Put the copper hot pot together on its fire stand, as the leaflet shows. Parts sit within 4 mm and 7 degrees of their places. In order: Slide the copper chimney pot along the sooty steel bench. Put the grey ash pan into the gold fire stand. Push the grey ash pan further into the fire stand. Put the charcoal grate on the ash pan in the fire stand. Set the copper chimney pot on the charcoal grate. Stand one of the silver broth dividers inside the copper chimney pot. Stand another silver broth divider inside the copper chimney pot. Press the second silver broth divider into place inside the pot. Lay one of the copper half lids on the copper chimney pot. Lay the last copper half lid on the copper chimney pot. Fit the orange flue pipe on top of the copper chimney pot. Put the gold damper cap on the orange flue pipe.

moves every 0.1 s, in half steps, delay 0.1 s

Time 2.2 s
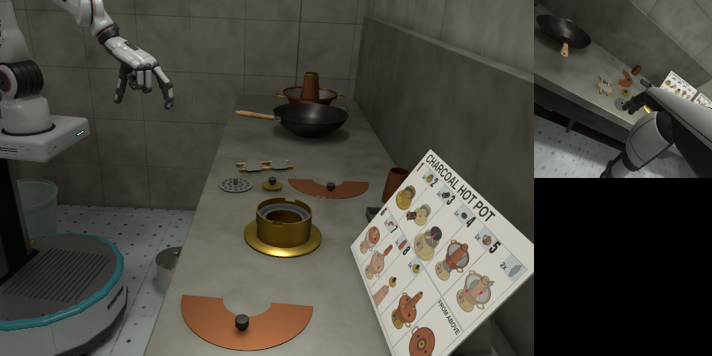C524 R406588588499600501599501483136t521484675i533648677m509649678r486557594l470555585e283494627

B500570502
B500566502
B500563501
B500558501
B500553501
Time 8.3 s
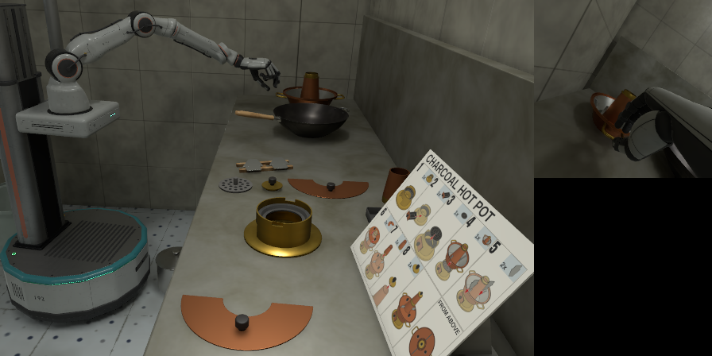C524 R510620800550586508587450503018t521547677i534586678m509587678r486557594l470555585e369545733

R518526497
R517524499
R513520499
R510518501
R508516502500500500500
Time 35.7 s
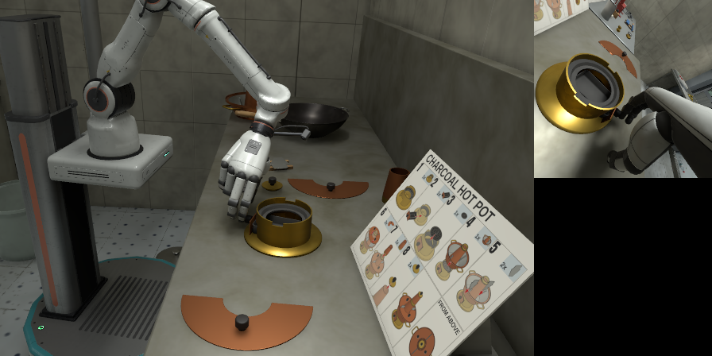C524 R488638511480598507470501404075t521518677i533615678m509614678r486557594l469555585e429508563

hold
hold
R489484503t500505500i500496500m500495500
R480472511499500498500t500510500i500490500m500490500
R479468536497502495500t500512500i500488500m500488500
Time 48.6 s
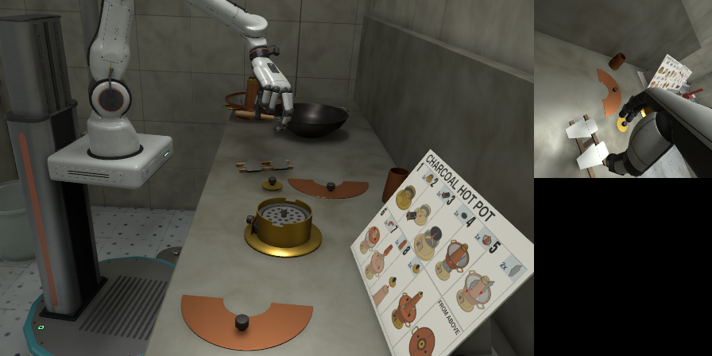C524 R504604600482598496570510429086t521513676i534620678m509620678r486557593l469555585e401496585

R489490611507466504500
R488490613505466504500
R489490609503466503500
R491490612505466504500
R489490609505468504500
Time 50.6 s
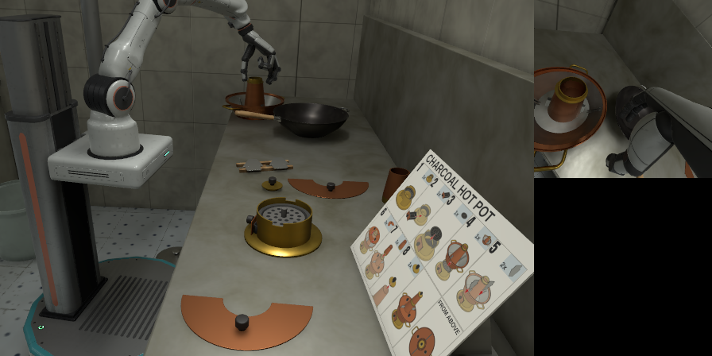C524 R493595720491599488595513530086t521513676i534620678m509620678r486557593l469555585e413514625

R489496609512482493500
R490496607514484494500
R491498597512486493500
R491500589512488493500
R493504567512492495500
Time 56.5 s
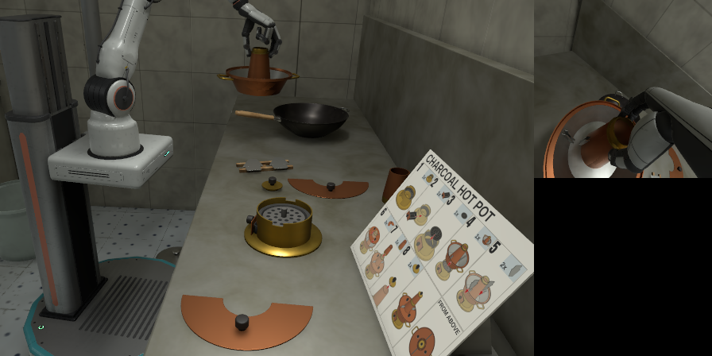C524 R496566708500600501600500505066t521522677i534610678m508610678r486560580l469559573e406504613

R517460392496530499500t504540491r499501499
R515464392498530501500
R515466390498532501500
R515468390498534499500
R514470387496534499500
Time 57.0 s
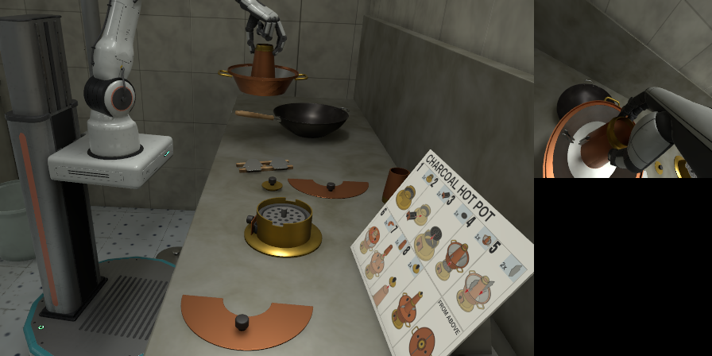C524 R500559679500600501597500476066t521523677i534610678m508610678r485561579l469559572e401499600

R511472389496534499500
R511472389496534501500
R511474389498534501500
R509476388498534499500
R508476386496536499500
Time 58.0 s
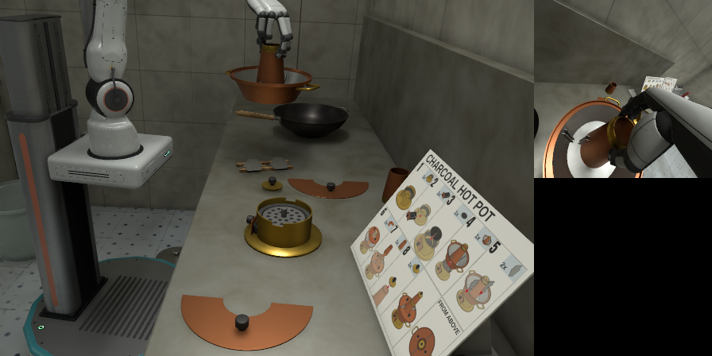C524 R505552619500600500563500423066t522523677i534610678m508610678r485561579l469559572e394495585

R502484384496536501500
R503486388496534501500
R503486388496534499500
R502490386498534499500
R500492384498534501500
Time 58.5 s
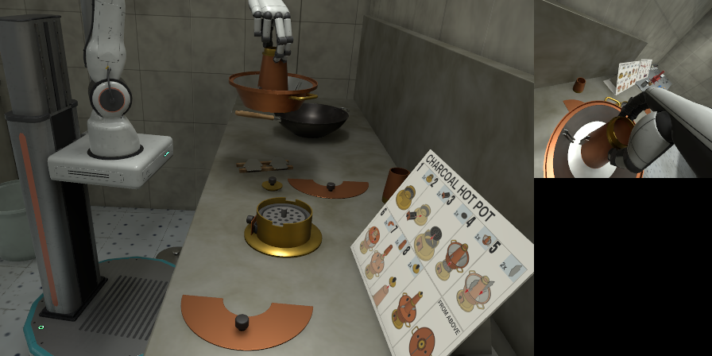C524 R507550590500600499535499406066t522523677i534610678m508610678r485561579l469559572e393495582

R500492384496532501500
R500492385496532501500
R500494385496532499500
R499498389496530499500
R499502387496530501500
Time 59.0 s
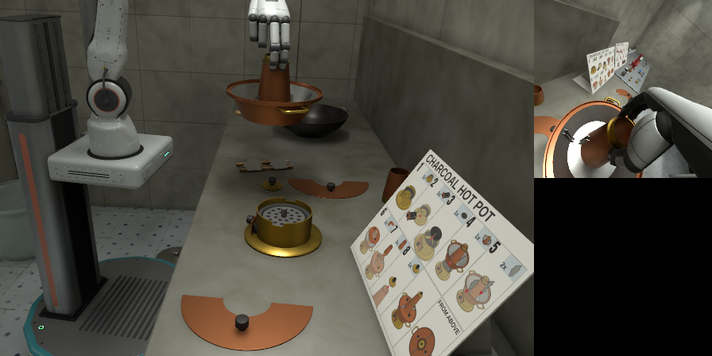C524 R507551559500600499505499400066t522523677i534610678m508610678r485561579l469559572e397495580

R498504385496530501500
R499506389498528501500
R497508389498526499500
R499514389496526499500
R500518392496524499500
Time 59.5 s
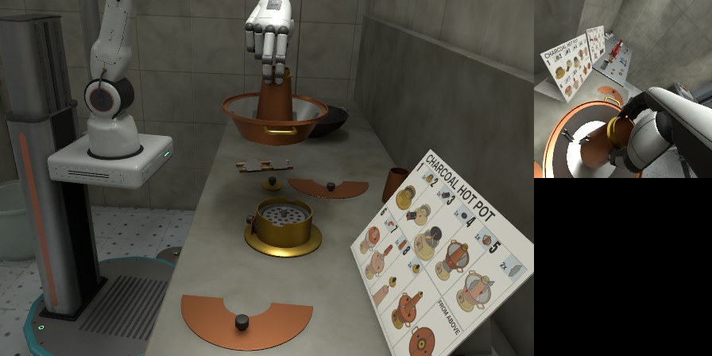C524 R507555529499600499479499402066t522523677i534610678m508610678r485561579l469559572e406497575

R503524397496522501500
R505532397496522501500
R511544405498522499500
R514552415498520499500
R521562435498516499500
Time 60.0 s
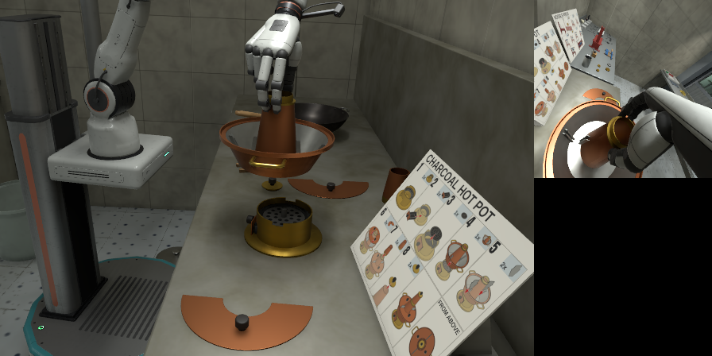C524 R508566501498600499458498409066t522523677i534610678m508611678r485561579l469559572e420503566

R525562455496512499500
R523550479496508499500t502539491
R516530494498504499500
R508510502499502498500
hold
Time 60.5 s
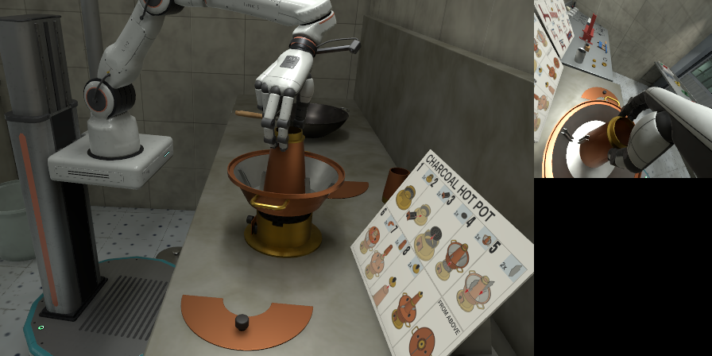C524 R514582490497600498449497414066t522523677i534610678m508611678r485561579l469559572e431510560

hold
R499488502
hold
hold
R497488503
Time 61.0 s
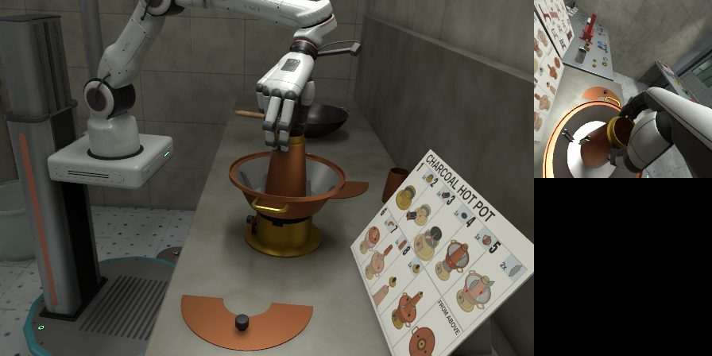C524 R514583490498600498448497414066t522523677i534610678m508611678r485561579l469559572e431510560

R496488505
hold
hold
hold
R498498501
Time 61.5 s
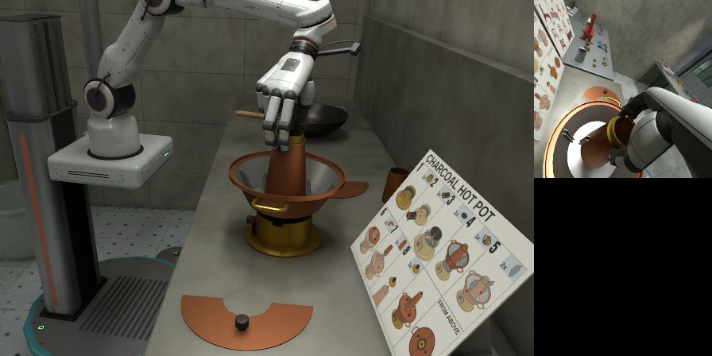C524 R514583491498600498448497414066t522523677i534610678m508611678r485561579l469559572e431510560

R498510501
R498516501
R496514501
R496508501
R498502501
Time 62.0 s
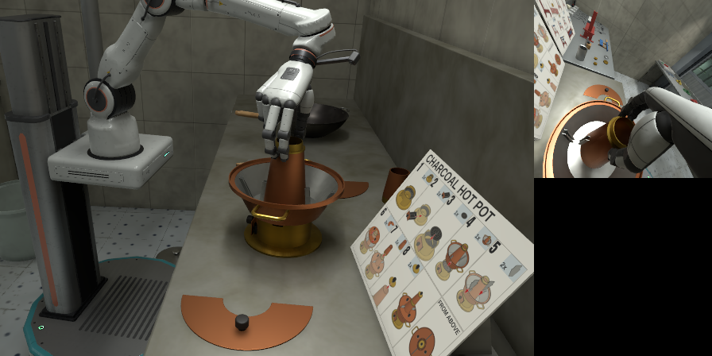C524 R514589491498600498448497414066t522523677i534610678m508611678r485561579l469559572e432510560

R498500501
R498500501
Rt504539491
hold
R499496504500500500500
hold
R498490501
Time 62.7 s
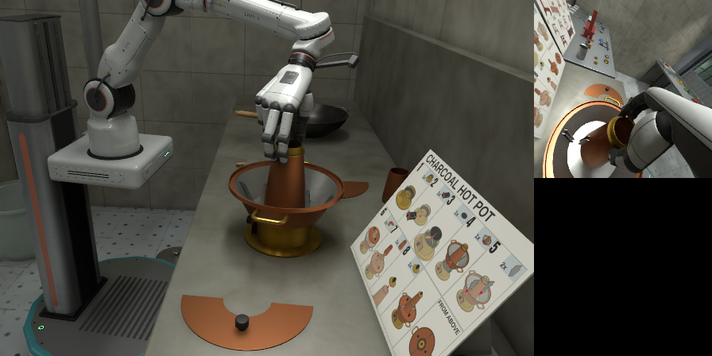C524 R514590491498600498448498414066t522523677i534610678m508611678r485561579l469559572e432511560

hold
hold
hold
R498490501
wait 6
Rr500501499
Rr501501499
R498498501t502522496i499489498m500489497r501500500l499500500
Rt500502500i500499500m500499500
Rt500499500i500501500m500501500
Rt500499500i500501500m500501500
Rt500499500i500502500m500502500
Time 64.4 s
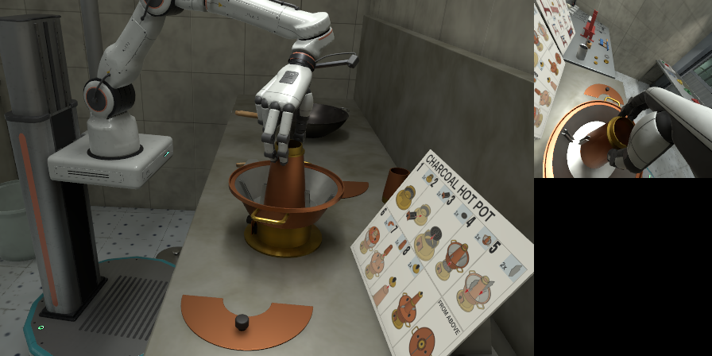C524 R514590491498600498448497414071t522520677i534612678m508612678r486561579l468559572e432510560

Rt500498500i500502500m500502500
Rt500492500i499508500m500508500r499498503l502498503
Rr499497509l501499505
Rt500496500i499504500m500504500r499499507l501499506
Rr500499504l501499503
R498494501m501499500r500500503l502497505
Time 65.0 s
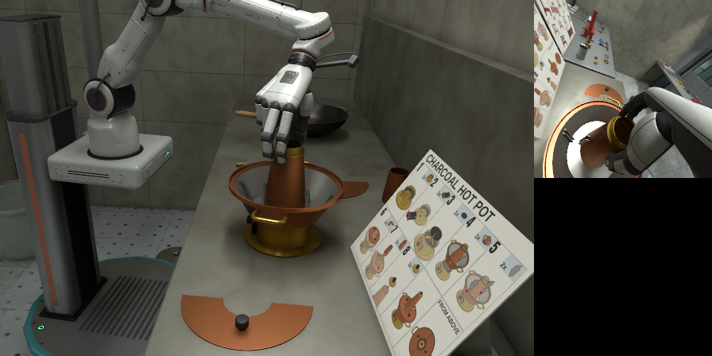C524 R514590491498600498448497414086t522513677i533620678m508620678r485558587l469558578e432511560

R498484501r500500503
R498468499r500500503l501499505
R498452501r500500503
R499446504r500500503
R500456508r500499502
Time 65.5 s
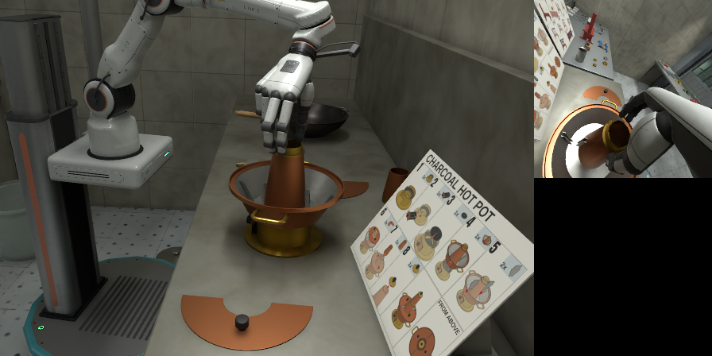C524 R514583491498600498448497414085t522513677i533620678m509620678r486558592l470555584e431510560

R499474510r500499502
hold
hold
hold
hold
hold
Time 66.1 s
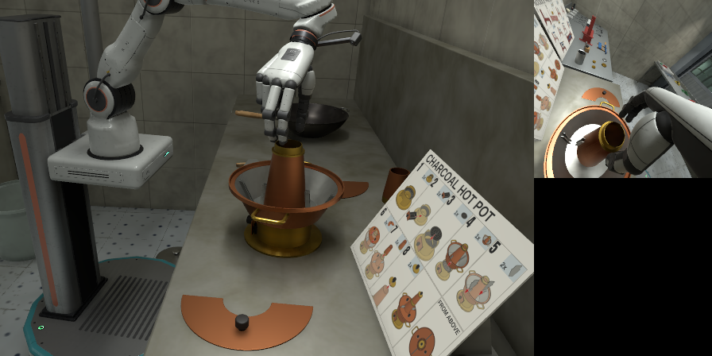C524 R514578492498600498448497414085t522513677i533620678m509620678r486557594l470555584e431510561

R498498499
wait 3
Rt499498500i499503500m499494498
Rt499490501i496513501m498470486
Rt499479500i492518500m498450460
Rt501478499i492523498m500454438
Rt501482497i493516497m501475451
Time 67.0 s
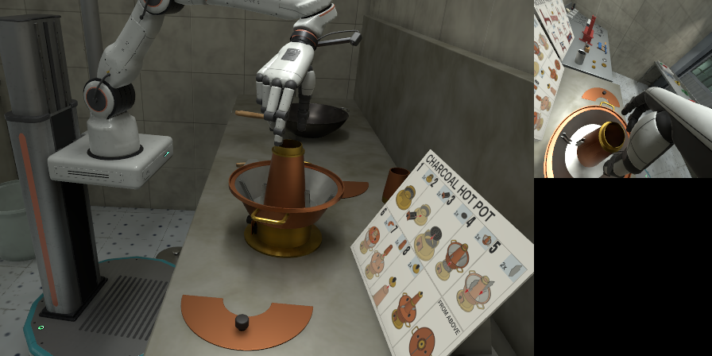C524 R514578492498600498448497414087t521497678i527636679m507575648r486557594l470555584e431510561

hold
Rt500496499m501498491
Ri499500500m501501493
R498496501t500508502i500498501m500501495
R497486510499500496500t500514502i500493502
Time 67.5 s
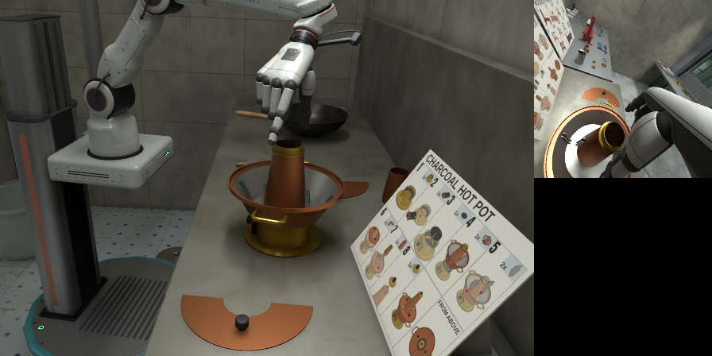C524 R514578492498600498448497414099t522484675i522648676m509562606r486557594l470555584e431510561

R500474523500500492500t500513501i500489502
R506470552501502490500t499511500i499488501
R513478579501502488500t499510500i499489500
R518494597506502487500t500511500i500490500
R520508604508504488500t500511500i500490500
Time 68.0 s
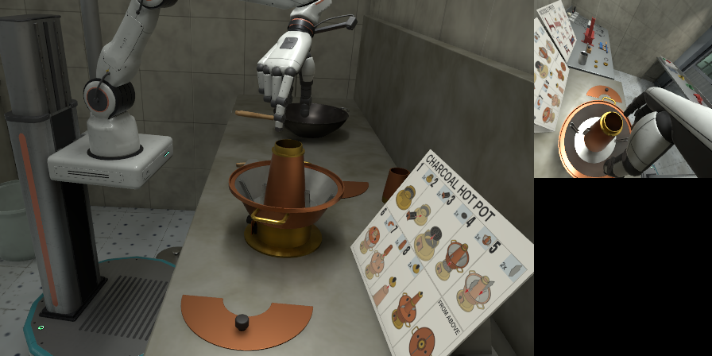C524 R517573505507600498447502415070t521505677i521631678m508562606r486557594l470555584e426506565

R518520605509508490500t500510500i500490500
R513528606511512491500t500509500i500490500
R507532604511514491500t500507500i500490500
R503536605512516493500t500505500m500500499r500500499l500500499
R500538602512520493500t500498500i500500499m501500500r500501500l500501500
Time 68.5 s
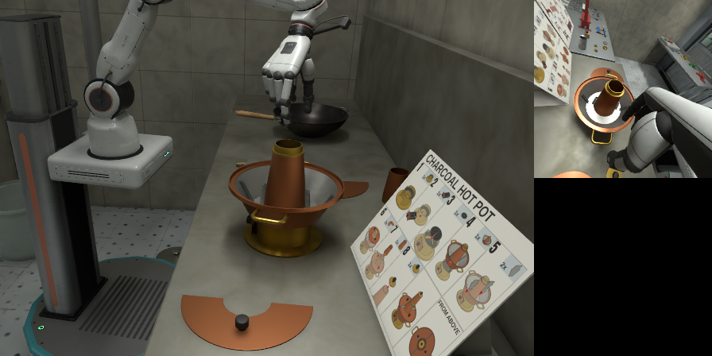C524 R522580534517598504440514421048t521519677i521615678m508562605r486557594l470555584e424504572

R498542601514522496500t500500499i500497499
R491544602513522498500t501514498i501483498m500500497r500500498l500500498
R488546601513522499500t500501500i500499501m499500500r500499500l500499500
R484548597510524501500t500498501i500505501
R481550594510524503500m500500502r500500501
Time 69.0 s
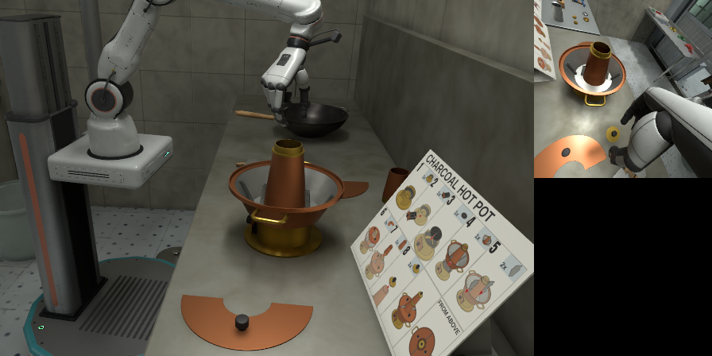C524 R521592562522597509425522437039t521524676i522607678m509562604r486557593l469555584e426505578

R476554597509524505500t500498500
R475552593507524506500
R471556592505524510500
R468558589505522512500
R465560586503520511500
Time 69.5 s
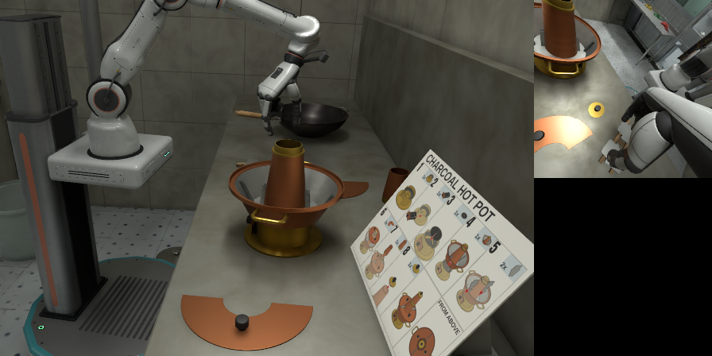C524 R515607588518598508412519457046t521520677i521613678m509562605r486557594l469555584e431508585

R462562583501518513500
R460566580498516514500
R459568576497514516500
R460568566497510516500
R463568556496508513500
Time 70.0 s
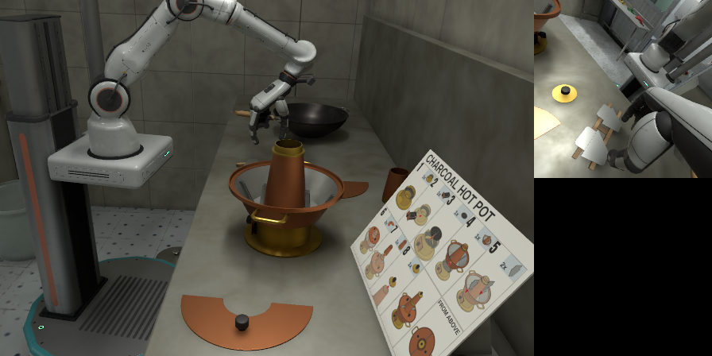C524 R504625610506600502404506472046t521520677i521613678m509562605r486557594l469555584e439516594

R475556536497504510500
R486540519500502506500
R494522507
hold
hold
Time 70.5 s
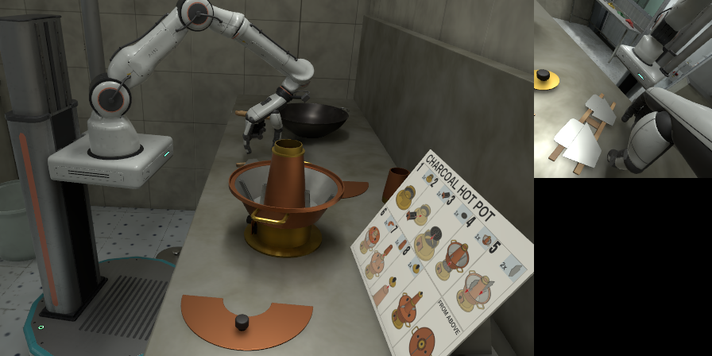C524 R499636618499600499403499475046t521520677i521613678m509562605r486557594l469555584e445523600

hold
R499498498500500500500
hold
R499506498
R499520498
R500530494
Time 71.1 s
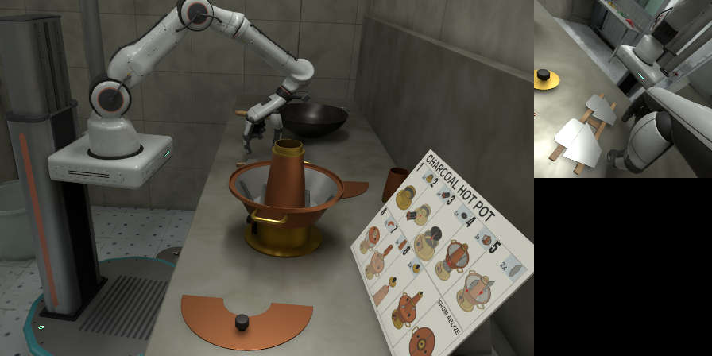C524 R499637617499600500403499475046t521520677i521613678m509562605r486557594l469555584e445523600

R502528486
R504518480
R503506476
R502492480
R501476490
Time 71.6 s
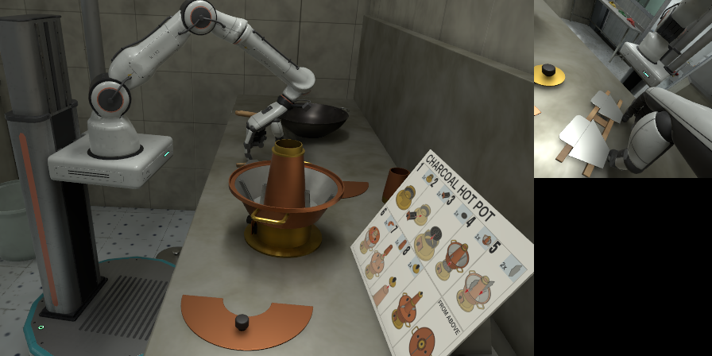C524 R500643614499600500403499475046t521520677i521613678m509562605r486557594l469555584e447525599

R496470486t500506500i500495500
R488476463
R483486435i500495500
R479492415t500504499i500496499m500500499r500500499l501501500
R475500407t500501500i500498500m500500501r500501500
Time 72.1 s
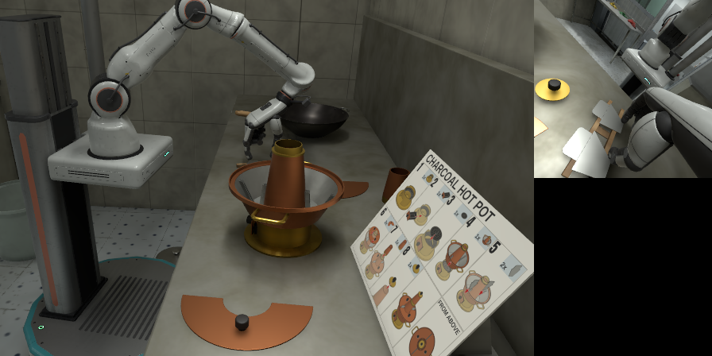C524 R499638605499600500403499475038t521525677i522608678m509562605r486557594l469555584e444520595

R474506409m500500501
R481508430r500500501
R491504466
hold
hold
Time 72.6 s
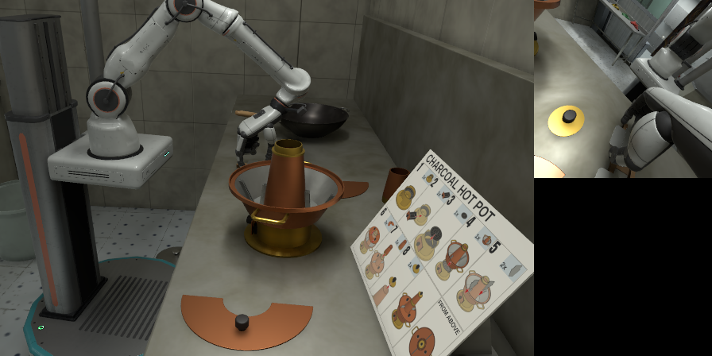C524 R494639586499600501403500475036t521526677i522607678m509562606r486557594l470556584e441516587

R497508503498500499500
R497516503
R498518501
R498514499
R498508499
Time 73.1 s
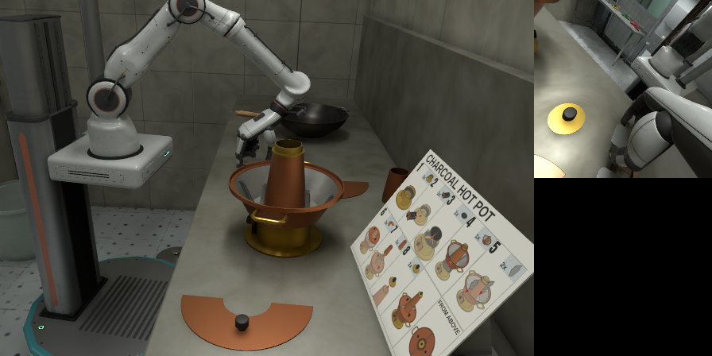C524 R494642587499600500403499475036t521526677i522607678m509562606r486557594l470556584e442517587

hold
hold
Rt500506500i500494500
hold
Rt500506500i500494500
Rt500505500i500493500
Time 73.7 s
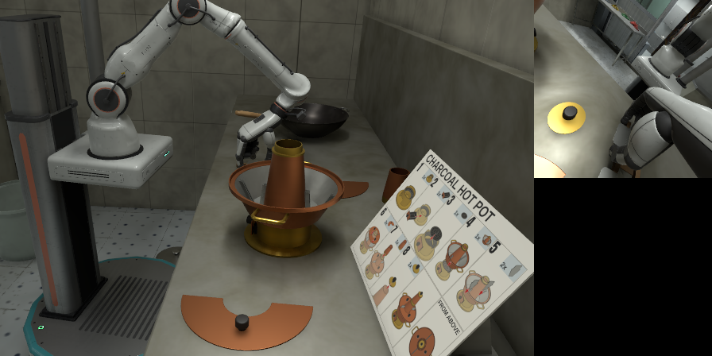C524 R494643587499600499403499475031t522531677i522604679m509562606r486557594l470556584e443518588

Rt500501500i500497500
Rt500503499i500494499m500500498r500500498l500500499
Rt500506499i500492498m500499495r500500496l500500496
Rr500500496
Rt501508499i501492499m500500495r500500496l501501496
Rt500507499i501492499m500500495r500500496l501501497
